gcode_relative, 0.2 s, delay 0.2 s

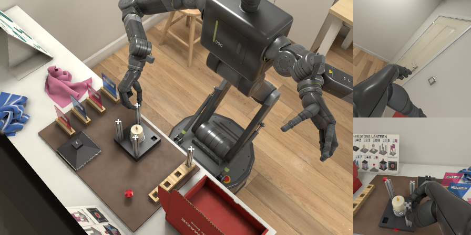R 421 -135 962, 11 58 -81, 99 -17 1, 11, tips 14 33 124, 24 59 125, 5 59 125, -9 40 59, -19 37 58. L 365 460 1374, 98 12 -19, 12 -99 4, 96, tips 15 12 123, 21 -106 124, 4 -106 125, -13 -107 122, -28 -104 102. Base. Camera 969 537 2205, -42 -35 -84, -70 71 5

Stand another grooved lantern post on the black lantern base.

T1 G91 G1 X0.6 Y0.3 Z-4.6 A0.0 B0.0 C0.0 S0.0
